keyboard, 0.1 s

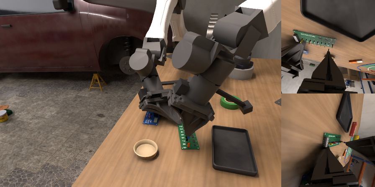R 92 367 471, 25 60 -76, 34 -79 -51, 0. L 103 334 381, -48 88 2, -5 0 -100, 0. Camera 1219, -3 50 87, 100 5 0

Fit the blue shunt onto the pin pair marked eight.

L> f4 x1
